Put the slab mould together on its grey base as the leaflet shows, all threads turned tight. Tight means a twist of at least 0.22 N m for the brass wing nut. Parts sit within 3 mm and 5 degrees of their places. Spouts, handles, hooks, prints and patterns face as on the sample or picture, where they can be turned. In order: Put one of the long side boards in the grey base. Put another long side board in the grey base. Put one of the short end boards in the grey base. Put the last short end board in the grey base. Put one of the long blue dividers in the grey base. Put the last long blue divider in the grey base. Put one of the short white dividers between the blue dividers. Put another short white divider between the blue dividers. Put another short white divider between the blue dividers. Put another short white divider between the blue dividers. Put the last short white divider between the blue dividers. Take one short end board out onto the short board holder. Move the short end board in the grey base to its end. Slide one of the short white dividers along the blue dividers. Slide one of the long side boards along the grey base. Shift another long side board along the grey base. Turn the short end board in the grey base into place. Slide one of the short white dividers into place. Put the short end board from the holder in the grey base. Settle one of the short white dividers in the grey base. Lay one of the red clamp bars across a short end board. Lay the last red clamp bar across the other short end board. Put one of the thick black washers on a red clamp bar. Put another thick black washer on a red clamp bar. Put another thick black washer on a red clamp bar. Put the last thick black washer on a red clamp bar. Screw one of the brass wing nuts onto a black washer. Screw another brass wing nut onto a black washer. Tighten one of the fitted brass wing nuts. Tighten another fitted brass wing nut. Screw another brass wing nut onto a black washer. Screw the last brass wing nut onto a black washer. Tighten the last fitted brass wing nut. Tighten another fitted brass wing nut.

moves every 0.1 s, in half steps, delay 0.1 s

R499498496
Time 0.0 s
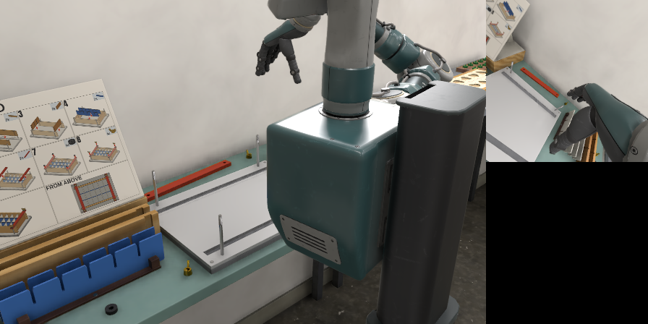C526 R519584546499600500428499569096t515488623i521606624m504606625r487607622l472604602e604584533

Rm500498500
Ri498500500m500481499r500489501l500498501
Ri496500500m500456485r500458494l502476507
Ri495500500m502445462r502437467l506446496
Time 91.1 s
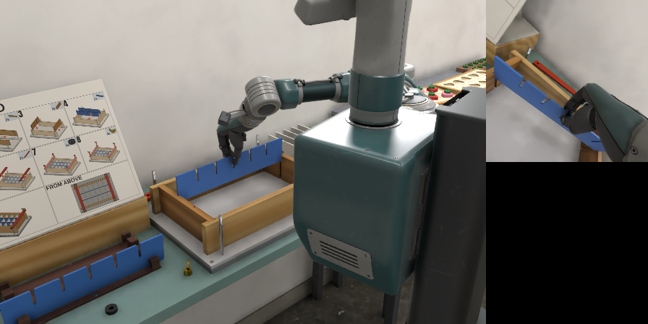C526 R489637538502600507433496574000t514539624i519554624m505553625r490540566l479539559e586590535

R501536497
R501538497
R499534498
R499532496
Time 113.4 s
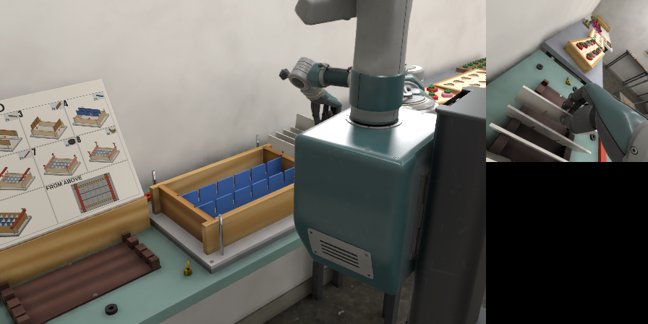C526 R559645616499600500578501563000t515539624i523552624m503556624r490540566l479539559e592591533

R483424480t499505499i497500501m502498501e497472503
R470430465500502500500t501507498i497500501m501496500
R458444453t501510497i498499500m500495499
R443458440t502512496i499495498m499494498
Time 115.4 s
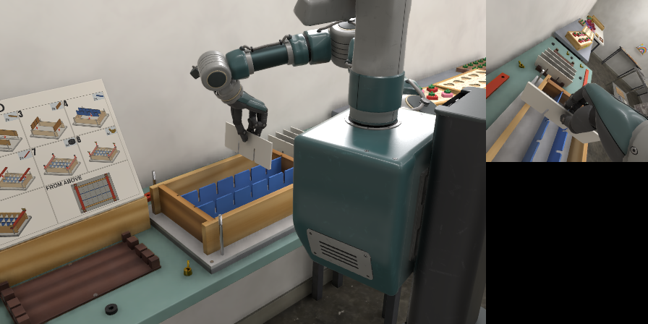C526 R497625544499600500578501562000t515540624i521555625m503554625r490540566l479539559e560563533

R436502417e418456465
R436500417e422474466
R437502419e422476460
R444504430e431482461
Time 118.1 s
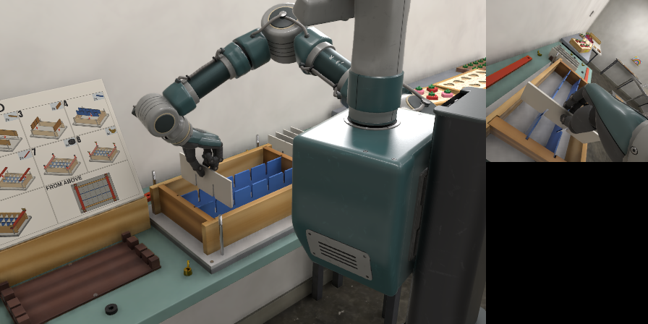C526 R472632513506599511571488569000t515540624i521555625m503554625r490540566l479539559e521554514

R501510497
R501508497
R499508496
R499508496
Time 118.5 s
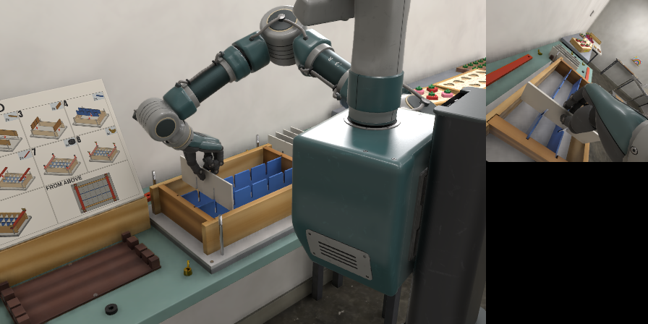C526 R473634513506599511571488569000t515540624i521555625m503554625r490540566l479539559e521555514

R501506496
R501502497
hold
hold
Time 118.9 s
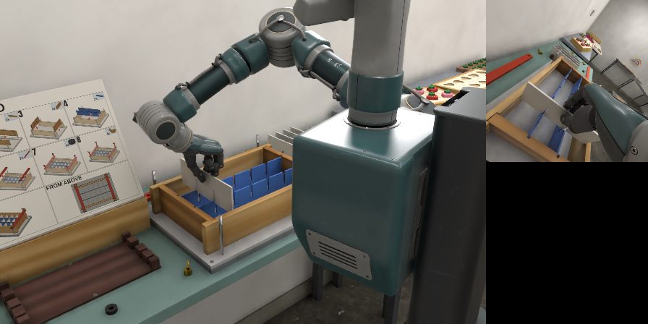C526 R472636513506599511571488569000t515540624i521555625m503554625r490540566l479539559e521556514

hold
R501506496
R501512496
R501522496501500497500
R499532496e486516496
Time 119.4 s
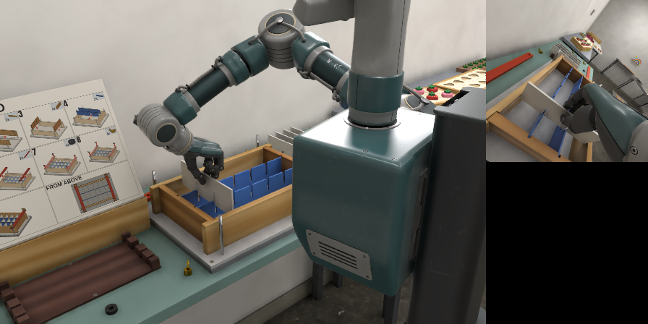C526 R473638513506599511572488569000t515540624i521555625m503554625r490540566l479539559e520557515

R499538496e486518496
R501538497
R501536497
R501532497t500502500i500494498m503501501
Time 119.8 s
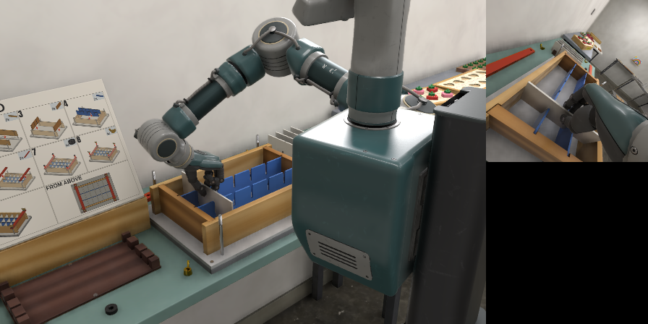C526 R472646513507599511571487569000t515540624i521555625m503554625r490540566l479539559e517561514

R499526498i499491496
R499518498t500504500i499489495m503501501
R501510496t500507499i499487494
R501504496t501510498i499486494m499500500
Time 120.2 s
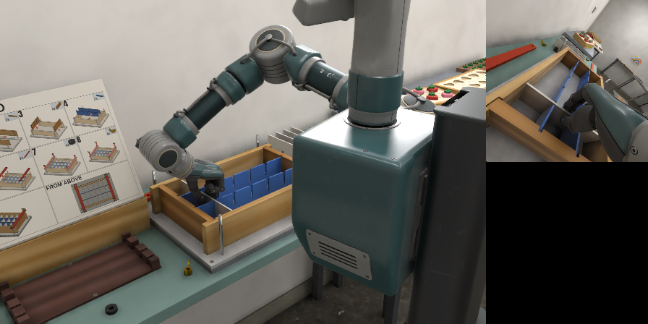C526 R472651513507599511572487569001t515538625i521553624m506555626r490540566l479539559e516565514

Rt501513496
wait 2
Rt500501500i500499500
R501500497t500499500
Rt500499500i500501500m500501500
R501498497t500498500m500502500
R499496498t500498500i500502499m500503500
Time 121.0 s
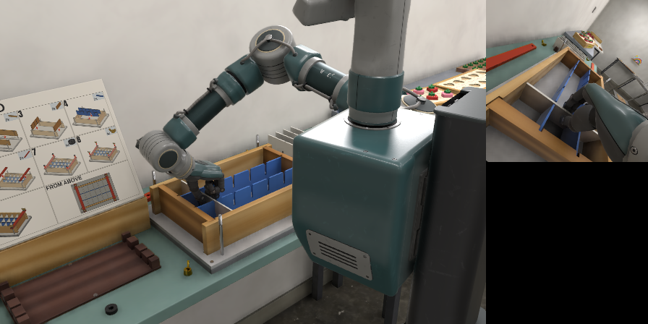C526 R472651513507599511572487569003t515538625i521555625m505555626r490540566l479539559e516565514

R499490498t500497500i500502500m500504500
R501478496t500495499i501506500m501504500
R501466497t500496499i502505500
R506456505t500498499i502502500
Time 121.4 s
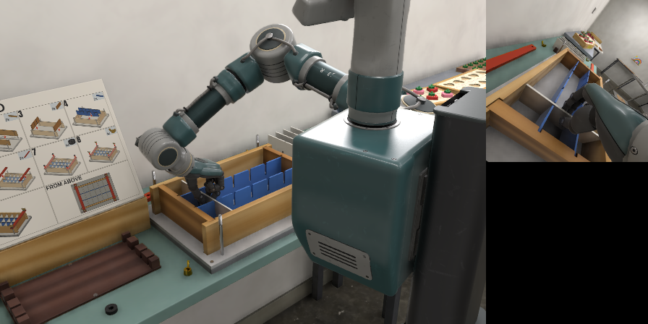C526 R472649513507599511571487569009t515535625i521558625m505559626r490540566l479539559e516564514

R512450513
R524456528498500501500e539468517
R537466543i501500500m501500499e549470522
R548482560499502503500e560482531
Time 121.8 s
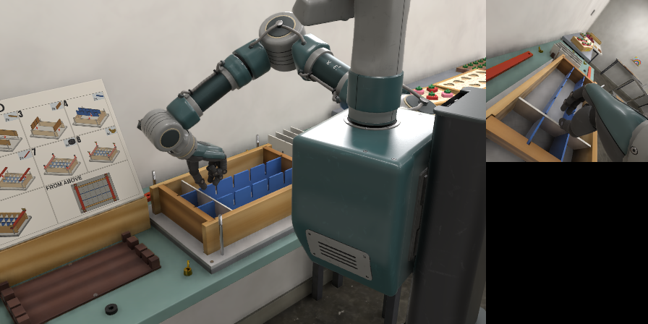C526 R475640517506599511571488569013t515533624i523560625m506561626r490540566l479539559e522558516

R558496572499504503500e571494538
R563504579496502501500e575500539
R565506580497502503500e576504535
R565506578499502503500e577506530
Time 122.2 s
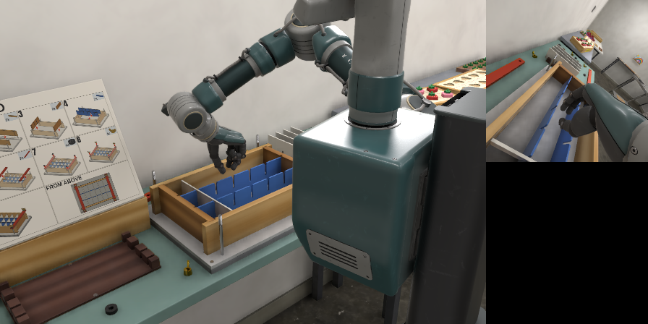C526 R487638532505600508573491568013t515533624i524560625m506561625r490540566l479539559e537555524

R565506578499502503500
R565504578498502501500e580526529
R565504580498502501500e582534527
R565504580499502503500e583540522
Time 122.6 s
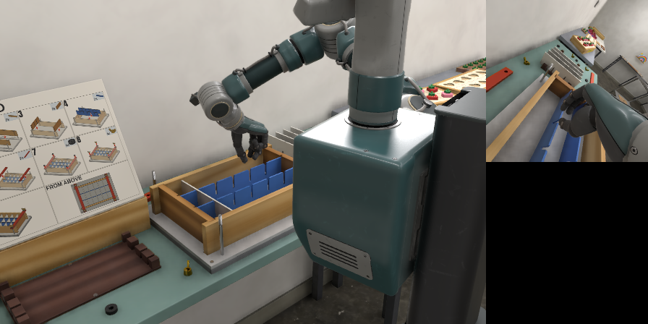C526 R501639550503600506574493567013t515533624i524560625m506561625r490540566l479539559e555558531

R567504580499502503500e578536515
R567502580499502503500e573538511
R565502578499502503500e563532505
R566504578499502503500e553526502
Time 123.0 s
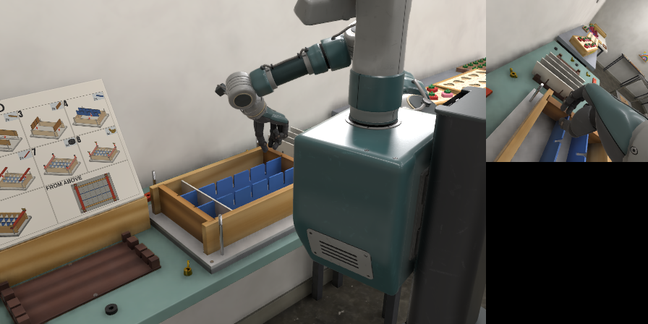C526 R516640568502600504575496566013t515533624i524560625m506561625r490540566l479539559e572566534

R566502578498502501500e552532500
R568504577498502501500e544528499
R570504576499504503500e535520497
R568502577e529528499
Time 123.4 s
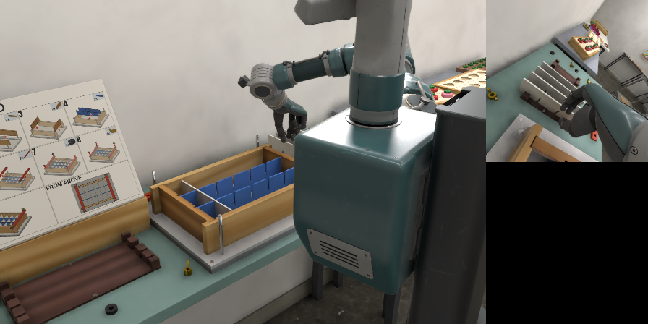C526 R530642586501600502576499565013t515533624i524560625m506561625r490540566l479539559e583571534

R568504575499502503500e521526500
R563508568
R554510558500502500500
R539512544500502500500
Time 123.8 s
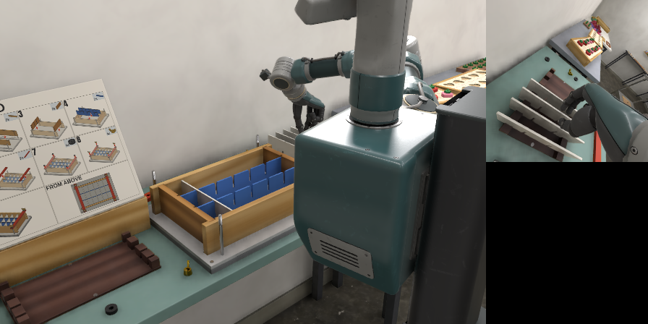C526 R545643603499600500577501564013t515533624i524560625m506561625r490540566l479539559e589576534

R526512530
R515508514
R508506504
hold
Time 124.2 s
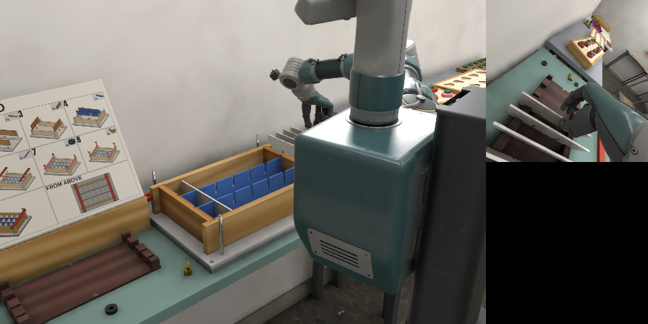C526 R551646611499600499578501563013t515533624i524560625m506561625r490540566l479539559e588578534

hold
hold
R499500496
R499504496
